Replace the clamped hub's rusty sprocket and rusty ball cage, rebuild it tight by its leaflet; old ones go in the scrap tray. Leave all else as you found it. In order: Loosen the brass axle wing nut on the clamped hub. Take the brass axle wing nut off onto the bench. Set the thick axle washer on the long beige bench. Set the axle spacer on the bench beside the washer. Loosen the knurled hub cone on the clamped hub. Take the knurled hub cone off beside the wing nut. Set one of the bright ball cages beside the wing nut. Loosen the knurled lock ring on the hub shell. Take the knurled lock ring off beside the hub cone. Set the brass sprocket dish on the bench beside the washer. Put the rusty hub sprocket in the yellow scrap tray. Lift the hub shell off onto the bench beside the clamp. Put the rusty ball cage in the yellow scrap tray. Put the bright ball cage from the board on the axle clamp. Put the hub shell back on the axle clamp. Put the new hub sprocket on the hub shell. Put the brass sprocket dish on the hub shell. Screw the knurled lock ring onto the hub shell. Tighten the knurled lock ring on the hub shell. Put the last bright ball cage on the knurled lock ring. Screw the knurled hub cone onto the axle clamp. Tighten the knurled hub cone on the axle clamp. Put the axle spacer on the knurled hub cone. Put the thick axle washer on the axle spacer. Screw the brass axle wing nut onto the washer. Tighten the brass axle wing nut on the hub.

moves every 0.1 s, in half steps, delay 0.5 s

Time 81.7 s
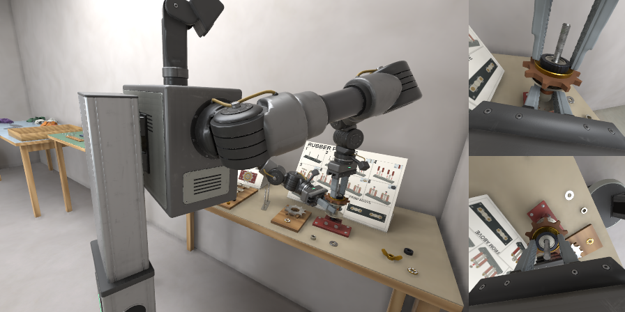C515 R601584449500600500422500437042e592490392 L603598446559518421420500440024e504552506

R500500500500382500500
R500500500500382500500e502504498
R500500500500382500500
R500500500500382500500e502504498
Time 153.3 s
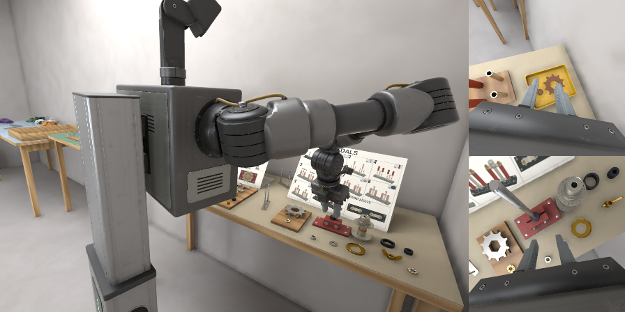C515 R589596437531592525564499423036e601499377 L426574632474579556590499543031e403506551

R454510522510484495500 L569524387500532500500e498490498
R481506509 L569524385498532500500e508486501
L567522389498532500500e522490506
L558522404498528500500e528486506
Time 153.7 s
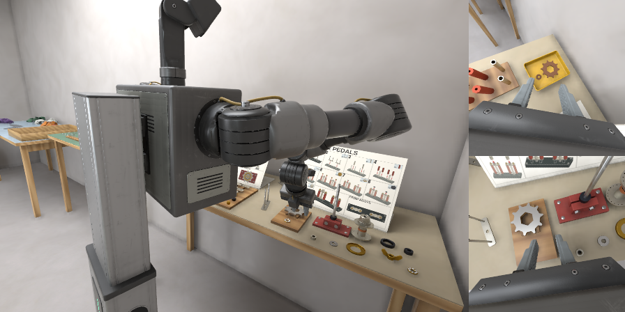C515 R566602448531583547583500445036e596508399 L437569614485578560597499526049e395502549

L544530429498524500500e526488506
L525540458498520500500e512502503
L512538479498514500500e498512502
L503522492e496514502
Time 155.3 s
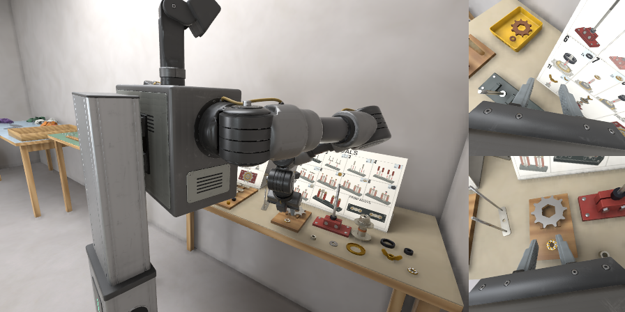C515 R558608453529579554588500453036e593519405 L458581580509579561599500486049e398501549

R498502500500500500478
hold
hold
hold
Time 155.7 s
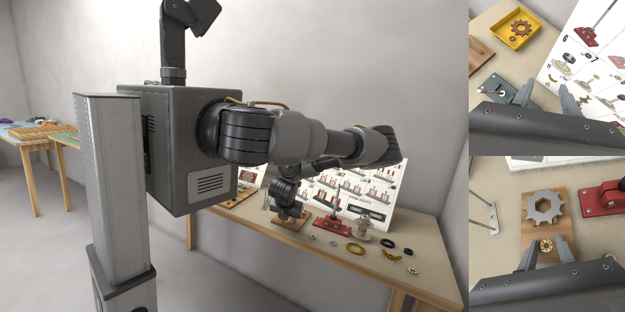C515 R560613452529579555589500454036e595527399 L458581579509579561599500486049e398501549

hold
hold
hold
hold
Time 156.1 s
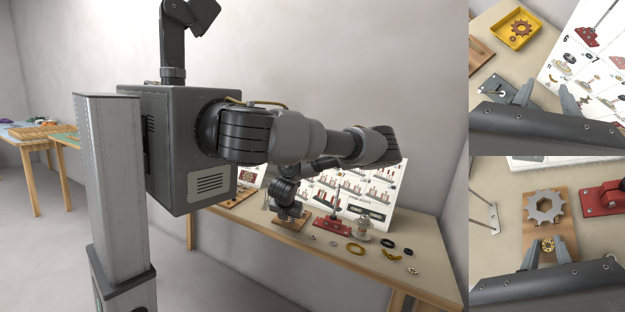C515 R559613452529579555589500454025e596527399 L458581580509579561599500486049e398501549

R500480500
R500458500
R504436502
R510430501
R526420498500498500500
R544418496500496500500e528426420
R567416495500492502500
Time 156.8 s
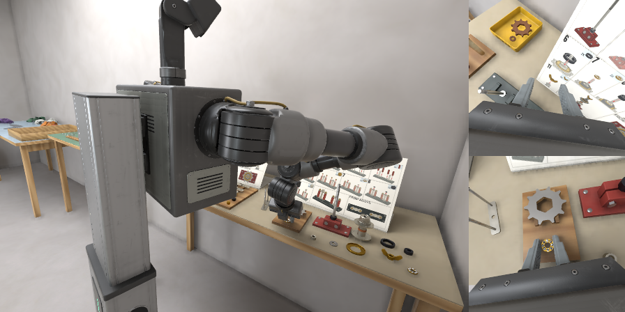C515 R559612452529579555589500454024e595526400 L458581579509579561599500486049e398501549

R583420495500490502500
R593422493500488500500
R595424494502488500500
R597422496502488500500
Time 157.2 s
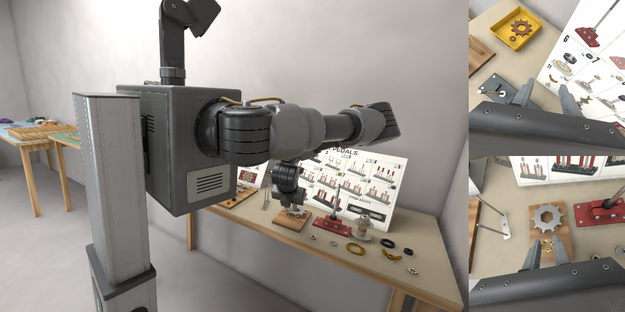C515 R563596453528579555589500454024e597507397 L458581580509579561599500486049e398501549

R593426495500488500500
R583438497500490498500e493478433
R566458497500492498500e493484457
R544492498
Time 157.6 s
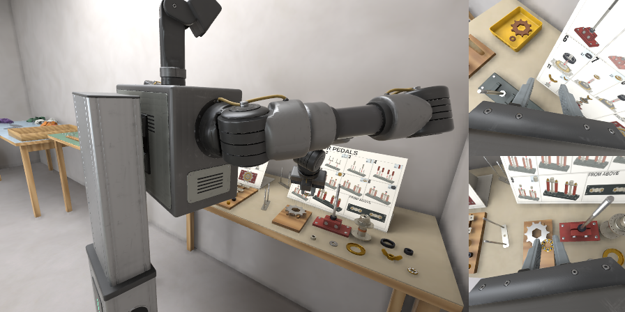C515 R577582451525579556592500460024e602502374 L458581579509579561599500486049e398501549

R524518498500498500500
R508524499
hold
hold
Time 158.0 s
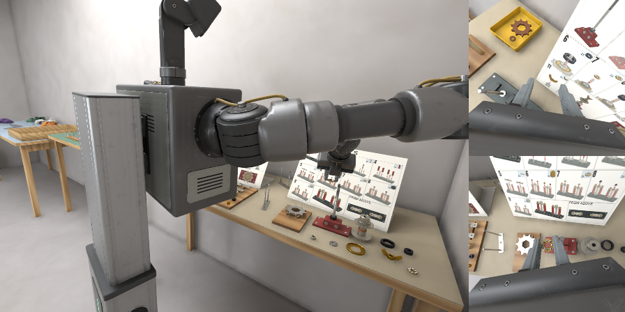C515 R595568451520579558594500467024e602498354 L458581579509579561599500486049e398501549

R498500500
hold
hold
hold
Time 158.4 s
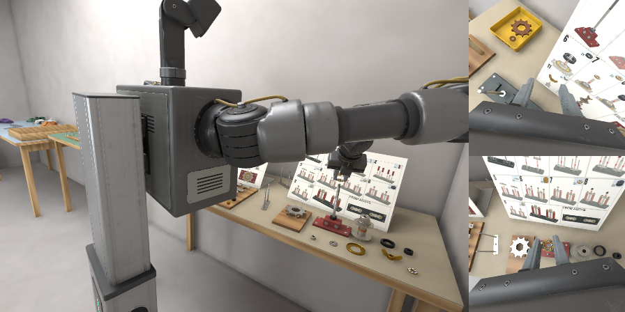C515 R602569450519579559595500469024e602500351 L458581580509579561599500486049e398501549

R500502500
R500506500
R498510500
R498510500
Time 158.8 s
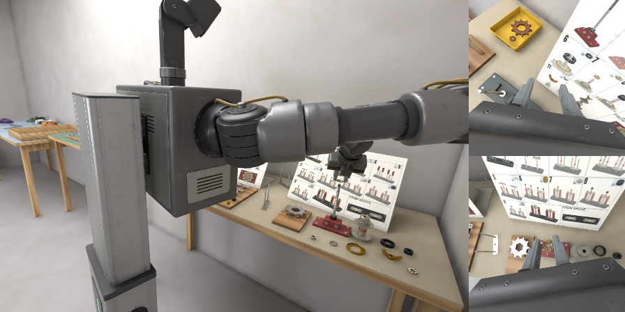C515 R601569450519579559595500469024e602500351 L458581580509579561599500486049e398501549

R500508500
R500506500
R500506500
R500508500
R500512500
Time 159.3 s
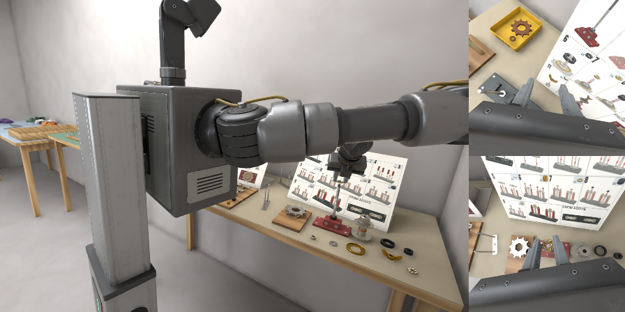C515 R601570450519579559595500469024e602500351 L458581580509579561599500486049e398501549

R500512500
R500508500
hold
hold
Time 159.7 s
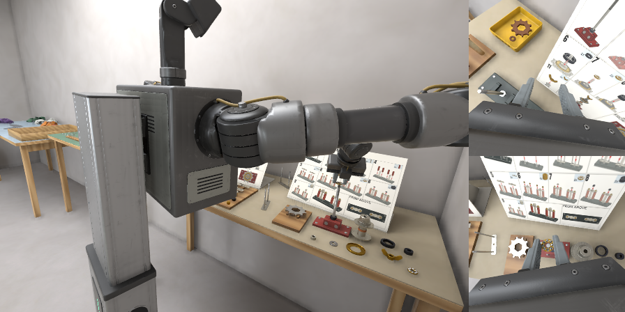C515 R601571450519579559595500469024e602502351 L458581579509579561599500486049e398501549

R498520500
R500542500
R500560500
R500566500
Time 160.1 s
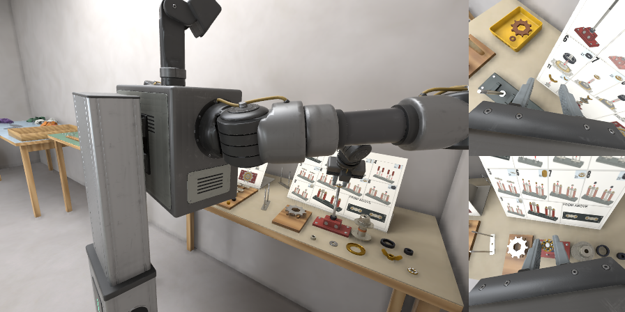C515 R602573451519579559595500469024e603503351 L458581580509579561599500486049e398501549

R500568498e504536506
R498566498
R500566498
R500568500
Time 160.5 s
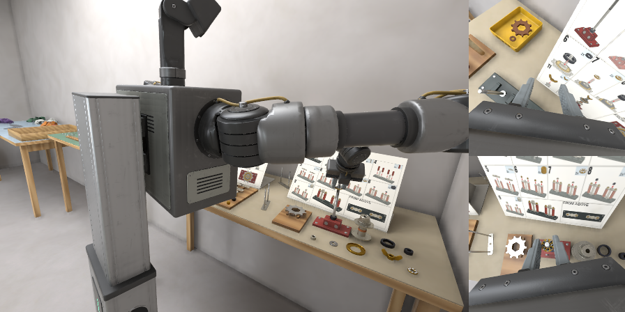C515 R601577451519579559595500469024e603505352 L458581579509579561599500486049e398501549

R500558500500500500500
R498548500
R498528500
hold
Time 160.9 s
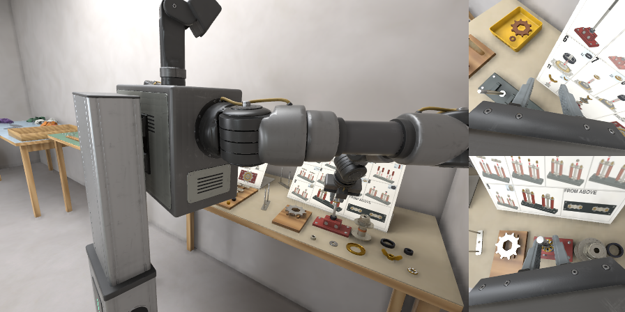C515 R602590451519579559595500469024e604513353 L458581580509579561599500486049e398501549

hold
R500498500500500500512
hold
hold
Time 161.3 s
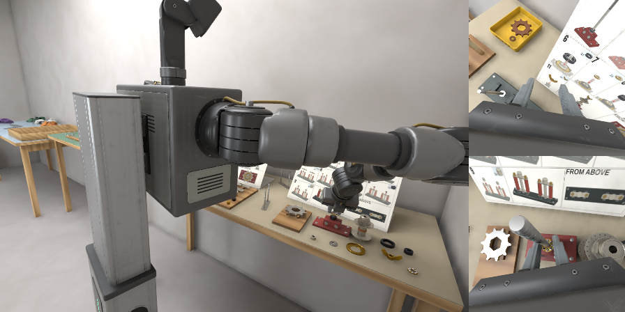C515 R601603451519579559595500469023e604521354 L458581580509579561599500486049e398501549

hold
R500496500
R500478500
R500454500
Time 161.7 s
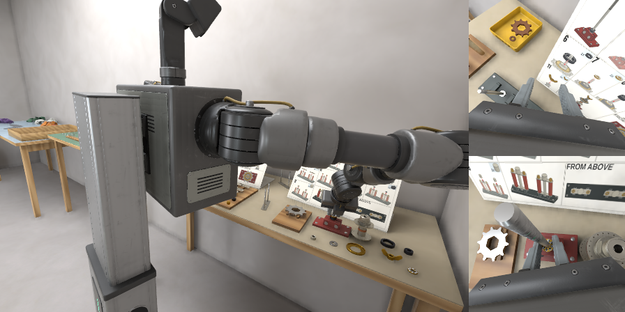C515 R601604450519579559595500469027e604522354 L458581580509579561599500486049e398501549

R500430500
R500416500e498442494
R500410500
R500408500
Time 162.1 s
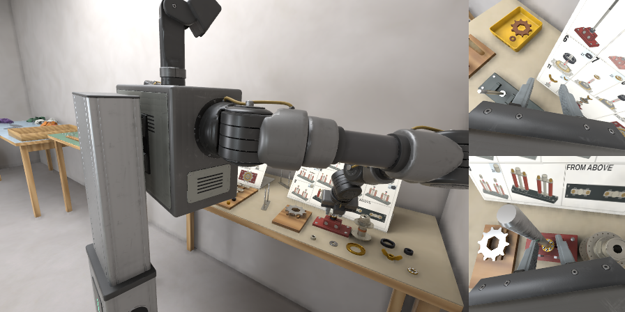C515 R601602451519579559595500469035e604521354 L458581580509579561599500486049e398501549

R500412498
R502412498498502502508
R517422489490518505500
R532440480481536509500e489426539
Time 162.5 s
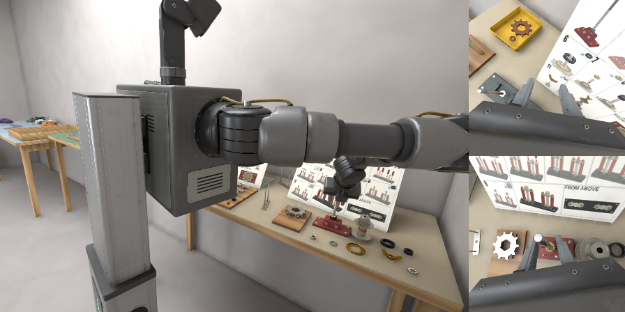C515 R601589451519579559595500469035e604514353 L458581580509579561599500486049e399501549

R551486468471558516500e491438563
R563530459464574523500e493464582
R570564451463586533500
R570578447465594539500
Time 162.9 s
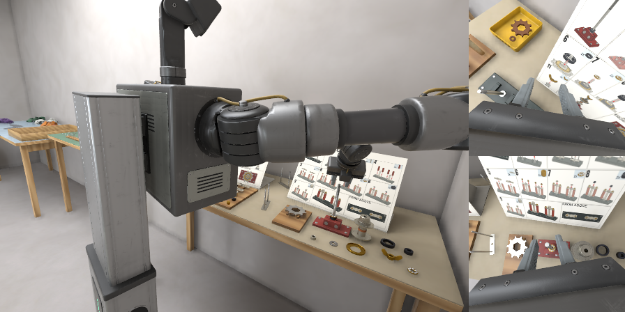C515 R602571450519579558595500468040e603503351 L458581579509579561599500486049e399501549

R556580454473590542500e498520580
R537576467481580541500e497524568
R516562481489564531500e500536550
R503548490494546524500
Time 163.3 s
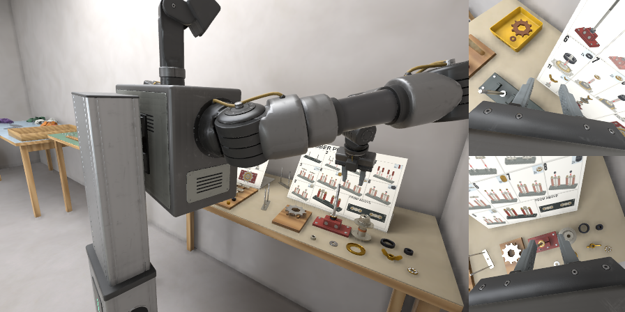C515 R612570443527591531574501432043e601492362 L458581580509579561599500486049e399501549

R498528498497524514500
hold
R500502500500502500500
hold
